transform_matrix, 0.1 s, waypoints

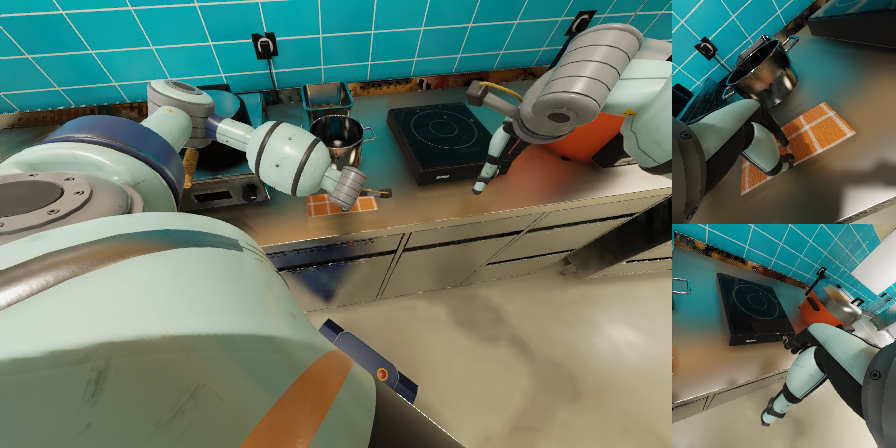R 539 8 1130, 0 0 -100, 100 0 0, 96, tips 15 -12 123, 21 106 124, 4 106 125, -13 107 122. L 465 277 915, 5 4 -100, -70 -71 -6, 6, tips 16 -31 122, 17 -60 123, 6 -43 71, -10 -40 63. Camera 108 42 1432, 46 34 -82, 58 -81 -1
right matrix: 0.000 1.000 0.000 0.539 1.000 0.000 0.000 0.008 0.000 0.000 -1.000 1.130; gripper: 0.096; thumb: 0.015 -0.012 0.123; index: 0.021 0.106 0.124; middle: 0.004 0.106 0.125; ring: -0.013 0.107 0.122
left matrix: 0.708 -0.704 0.048 0.465 -0.706 -0.707 0.041 0.277 0.005 -0.062 -0.998 0.915; gripper: 0.006; thumb: 0.016 -0.031 0.122; index: 0.017 -0.060 0.123; middle: 0.006 -0.043 0.071; ring: -0.010 -0.040 0.063

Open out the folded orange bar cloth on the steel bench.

right matrix: 0.000 1.000 0.001 0.539 1.000 0.000 0.000 0.008 0.000 0.001 -1.000 1.129
left matrix: 0.711 -0.701 0.048 0.465 -0.703 -0.709 0.049 0.278 0.000 -0.069 -0.998 0.914; gripper: 0.022; thumb: 0.015 -0.019 0.125; index: 0.015 -0.071 0.126; middle: 0.006 -0.043 0.074; ring: -0.010 -0.040 0.066
